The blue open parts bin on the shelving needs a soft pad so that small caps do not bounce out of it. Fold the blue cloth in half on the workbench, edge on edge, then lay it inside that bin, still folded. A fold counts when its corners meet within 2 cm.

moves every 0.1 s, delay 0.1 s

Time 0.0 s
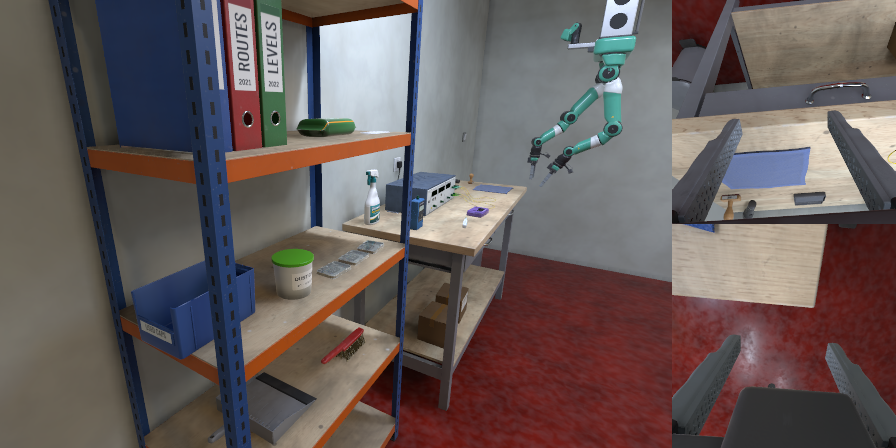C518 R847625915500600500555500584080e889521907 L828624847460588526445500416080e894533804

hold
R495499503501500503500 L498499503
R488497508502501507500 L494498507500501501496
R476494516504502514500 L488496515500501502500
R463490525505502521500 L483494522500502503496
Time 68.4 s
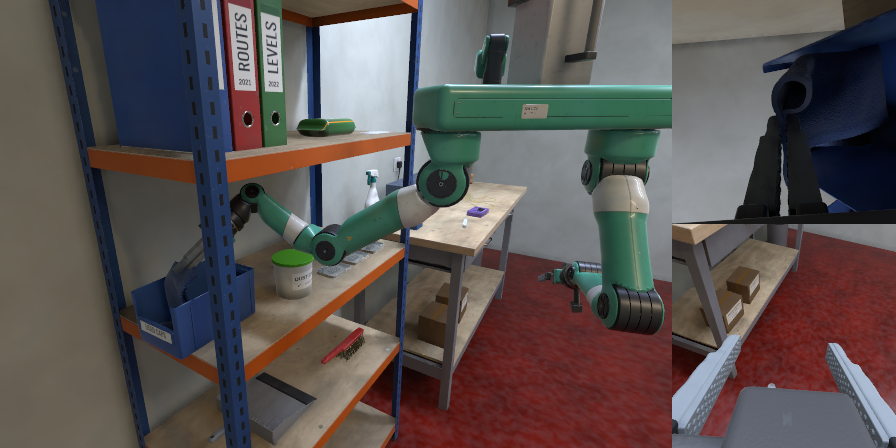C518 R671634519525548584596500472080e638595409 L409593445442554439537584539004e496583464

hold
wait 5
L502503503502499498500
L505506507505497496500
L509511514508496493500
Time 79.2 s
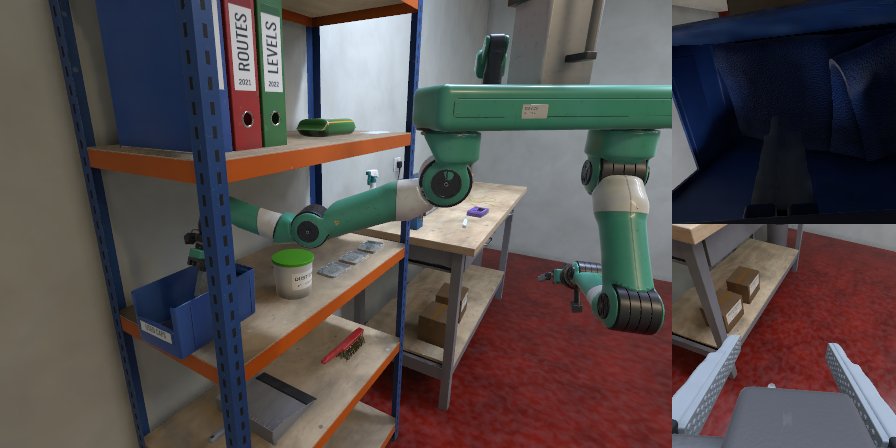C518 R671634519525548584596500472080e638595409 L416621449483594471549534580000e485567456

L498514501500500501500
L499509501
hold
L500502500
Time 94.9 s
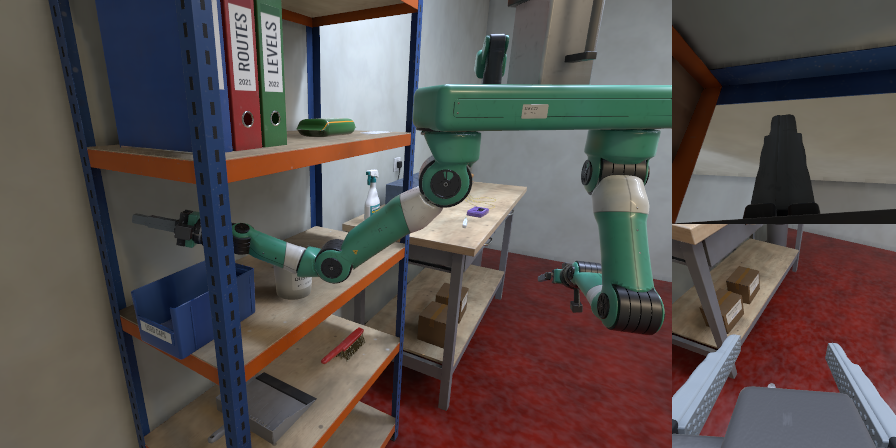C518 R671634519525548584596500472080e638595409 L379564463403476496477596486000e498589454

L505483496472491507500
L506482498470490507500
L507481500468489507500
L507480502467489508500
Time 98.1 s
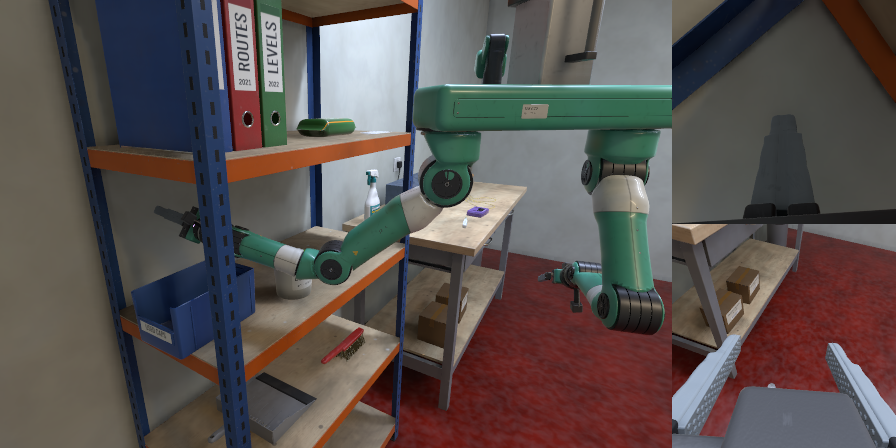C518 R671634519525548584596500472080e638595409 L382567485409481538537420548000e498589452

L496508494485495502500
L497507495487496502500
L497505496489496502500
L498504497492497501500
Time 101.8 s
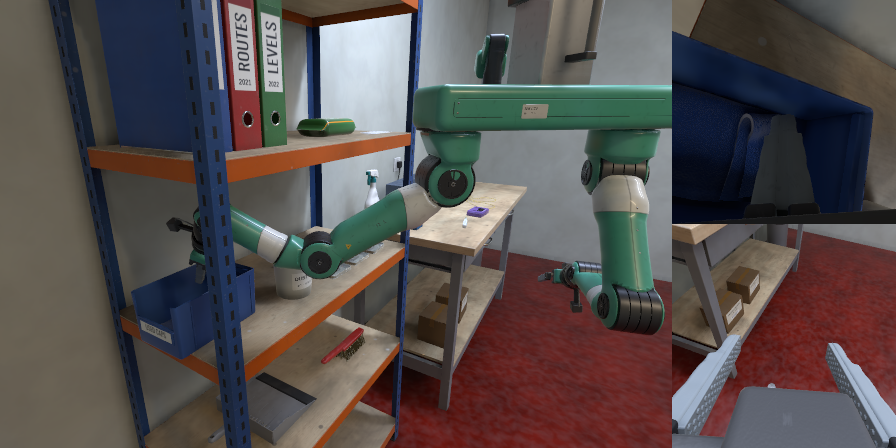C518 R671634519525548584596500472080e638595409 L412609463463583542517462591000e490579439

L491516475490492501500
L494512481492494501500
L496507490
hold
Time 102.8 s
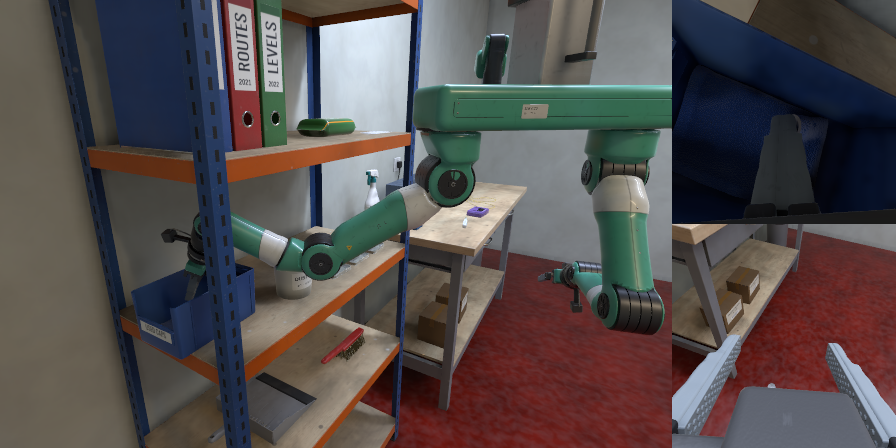C518 R671634519525548584596500472080e638595409 L409614455460587530509472595000e490580439

L496512499500501495500
L494517498500501493500
L494520499500501492500
L496520500500500492500
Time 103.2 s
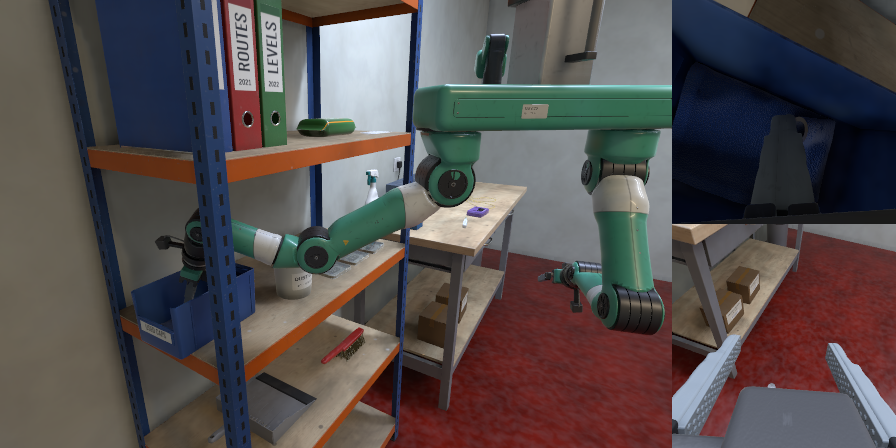C518 R671634519525548584596500472080e638595409 L407619455467589530508471595000e487574439

L498518502500500493500
L501515504500500494500
L504510507501501495500
L506505510502501495500
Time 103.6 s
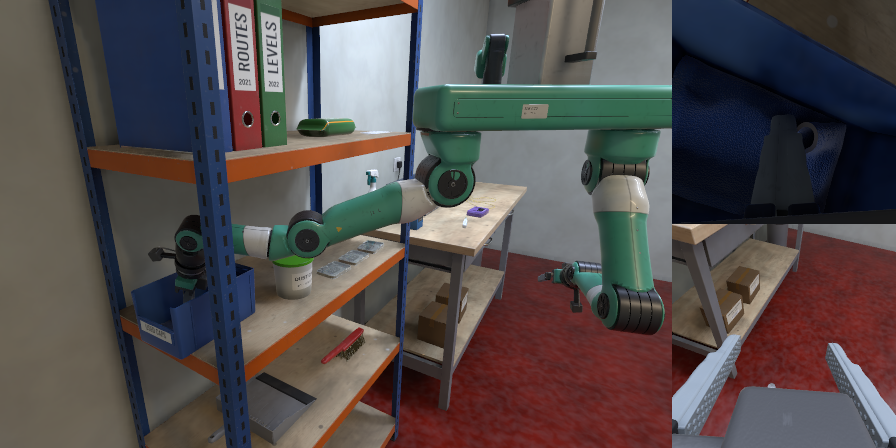C518 R671634519525548584596500472080e638595409 L407625456474592531506470595000e483566439

L508501513503500496500
L509500514503500496500
L509500514502500496500
L509500514502500496500
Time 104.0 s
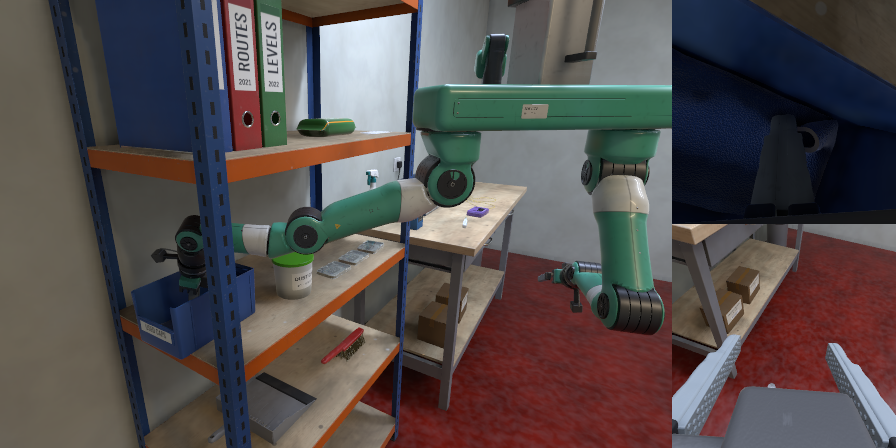C518 R671634519525548584596500472080e638595409 L410625461479592534505467594000e483565441

L509500514503500497500
L508500513503501497500
L507500511502501497500
L505499508
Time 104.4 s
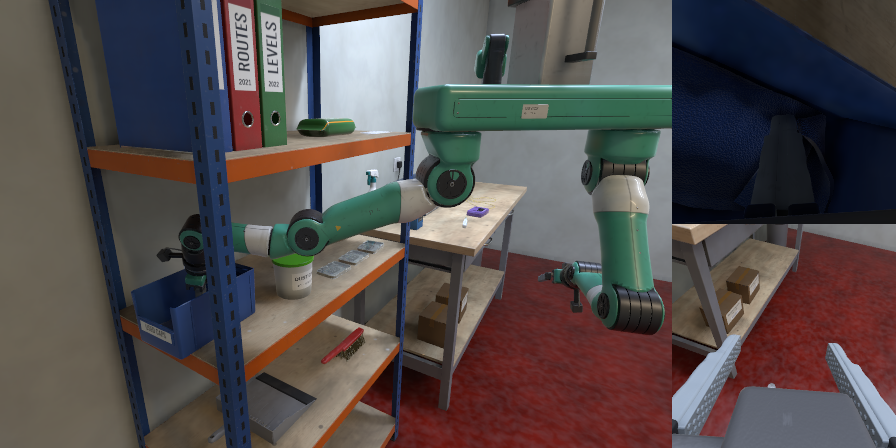C518 R671634519525548584596500472080e638595409 L413625465482591536504464593000e483566442

L503500505501500499500
hold
hold
hold
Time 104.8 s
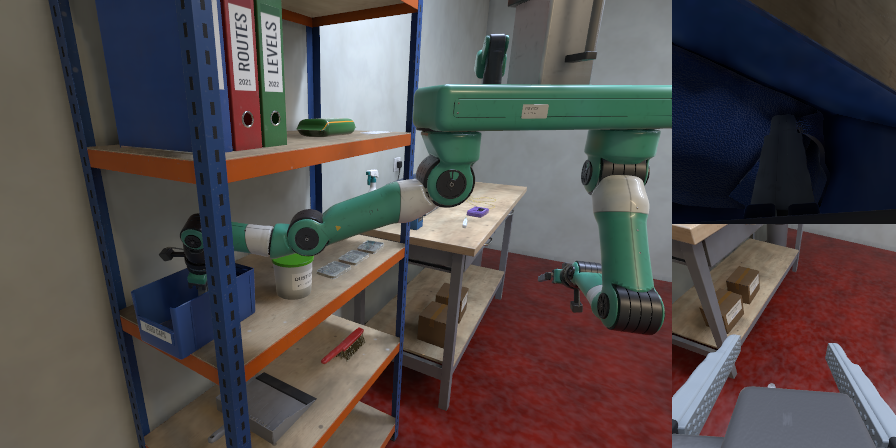C518 R671634519525548584596500472080e638595409 L414625466483591537504463593000e484567443

hold
L501500501501500499500
L503500504502500498500
L505499507504500497500
L508499510505500496500
L510499512507500496500
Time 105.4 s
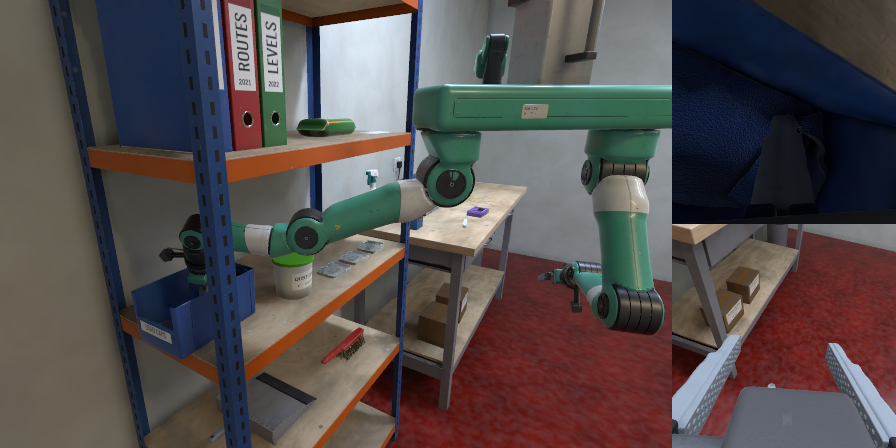C518 R671634519525548584596500472080e638595409 L414625468485591539503461592000e483567443

L510499513507500495500
L510499513507500495500
L509499512507501495500
L508499510506501496500
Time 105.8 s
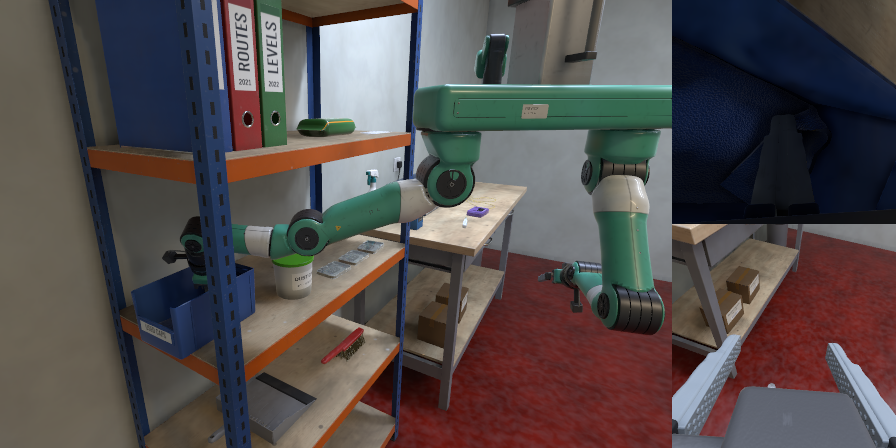C518 R671634519525548584596500472080e638595409 L418625472490588546501454589000e484567442

L506500507504500497500
hold
hold
L500500501501500500500
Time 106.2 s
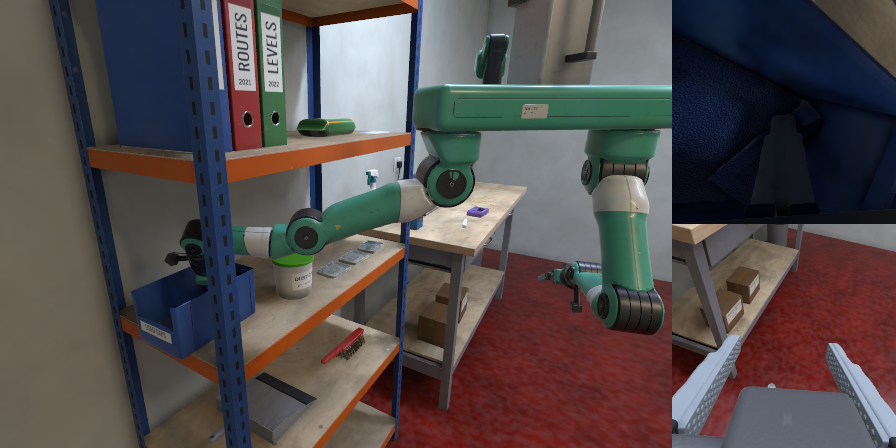C518 R671634519525548584596500472080e638595409 L420624475493586551499449586000e483567442

hold
L500500500
hold
L499497499499501501500
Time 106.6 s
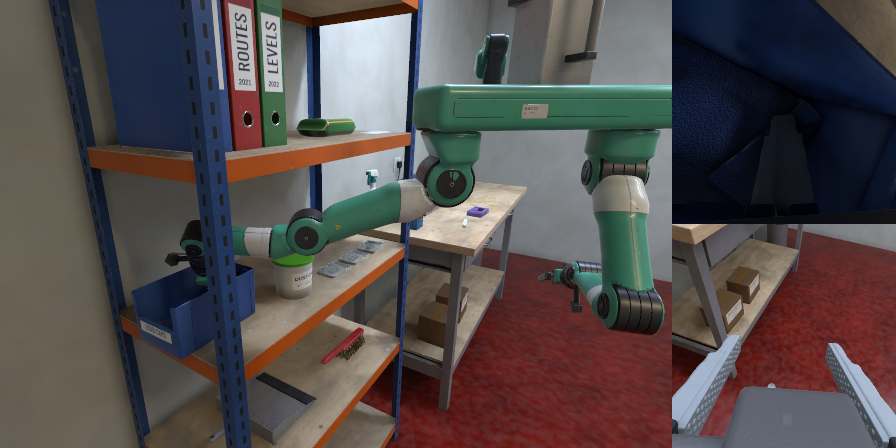C518 R671634519525548584596500472080e638595409 L420624475493585552499448585000e483567442

L498495498498503502500
L495490496496506504500
L493488494495508505500
L491490488492511507500
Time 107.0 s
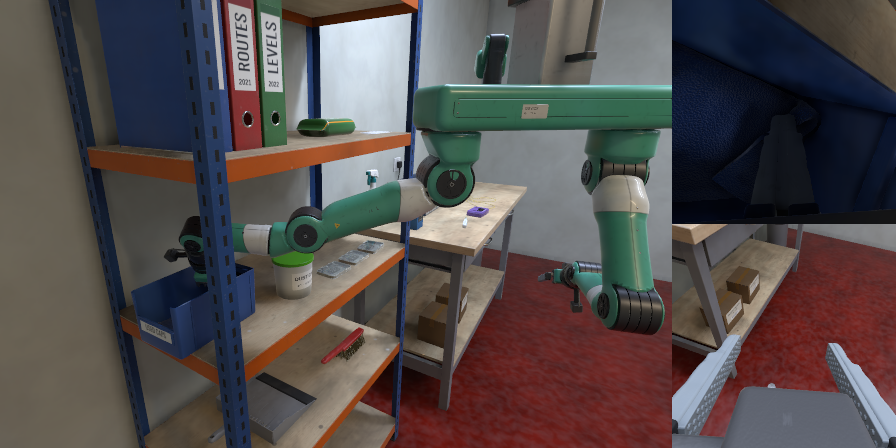C518 R671634519525548584596500472080e638595409 L419622474493587549506451587000e482564442

L491494483491513509500
L490498479489515511500
L491501478489516511500
L494504479490516509500
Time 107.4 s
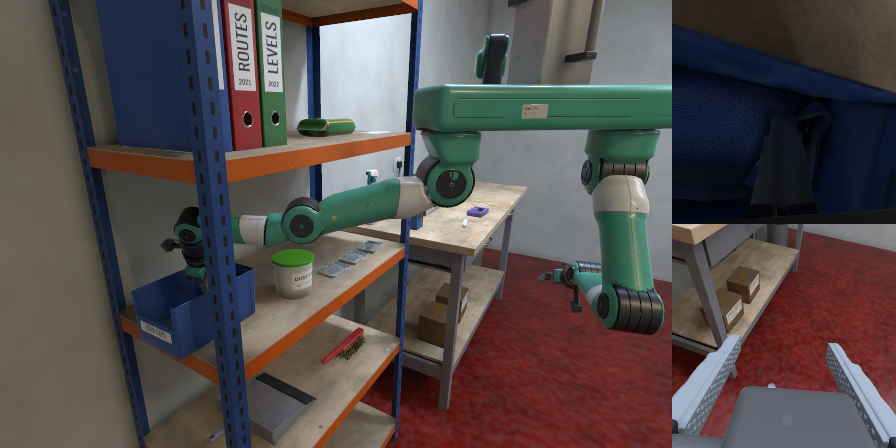C518 R671634519525548584596500472080e638595409 L416620468490591541523462590000e481560442

L498507481492516507500
L502509483493515504500
L505511486494514503500
L505509489496511502500
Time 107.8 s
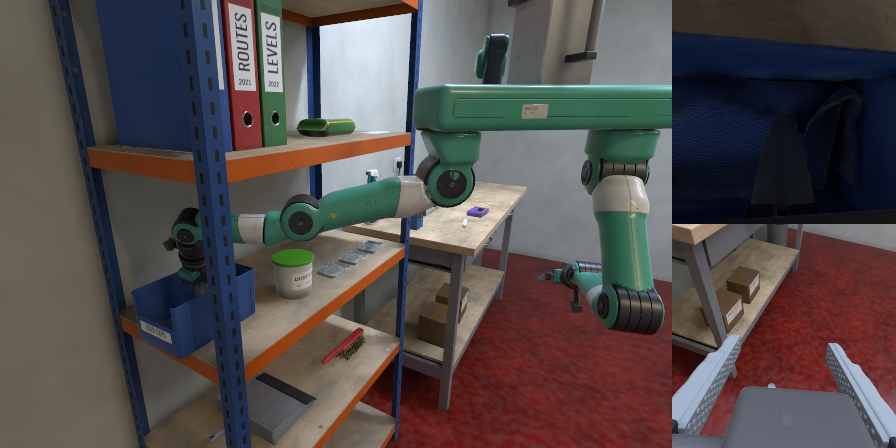C518 R671634519525548584596500472080e638595409 L415623461491594533544474586000e481558441

L504507492497508501500
hold
hold
hold
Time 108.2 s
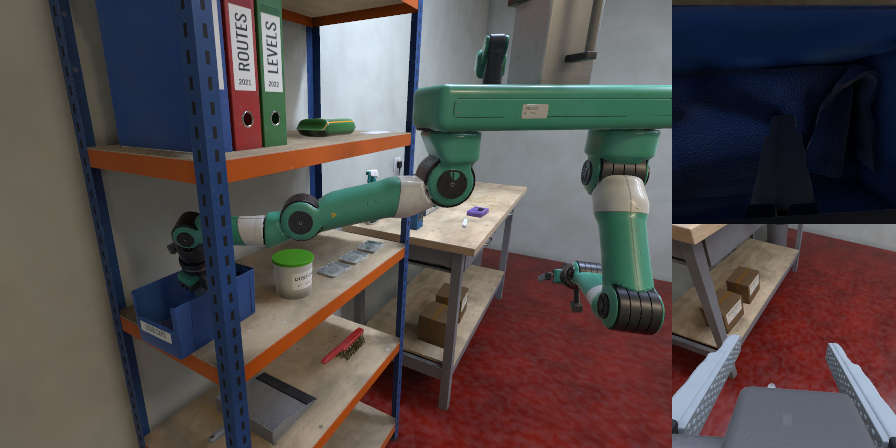C518 R671634519525548584596500472080e638595409 L417625459492595531550477583000e481558440

L500500500
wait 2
L502500501500500499500
L505500503500501498500
L508500506501501497500
L512500508501501495500
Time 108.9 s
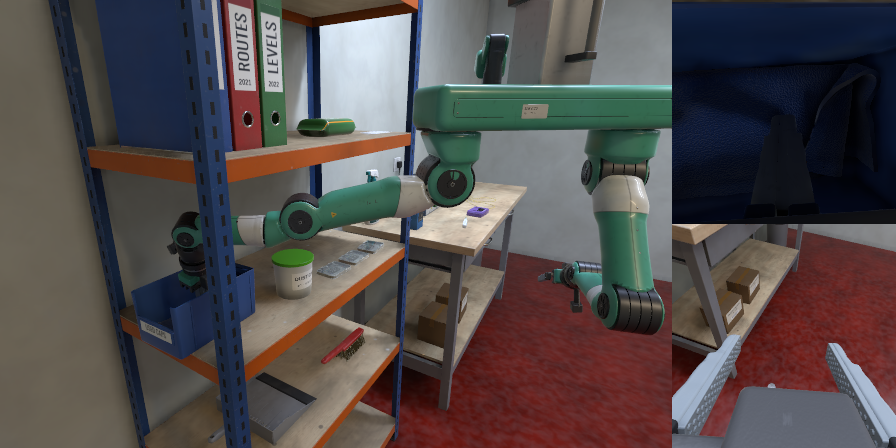C518 R671634519525548584596500472080e638595409 L417625459493595531551476583000e481558441

L515501509501502494500
L516501509501503493500
L516501508501504494500
L517500507501505494500
